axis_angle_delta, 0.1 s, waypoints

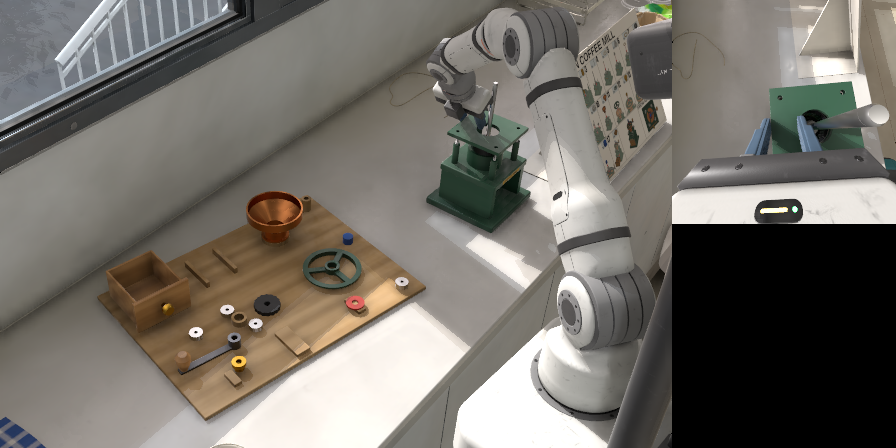R 603 -433 197, 4 -53 -85, -100 -8 0, 37. Base. Camera -281 953 1233, 52 -57 -64, -73 -69 2

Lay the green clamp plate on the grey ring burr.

position: -0.1 0.0 -0.6; rotation: 0.67 -0.74 0.02 0.3; gripper: 0.0
base: 0.0 0.0 0.0
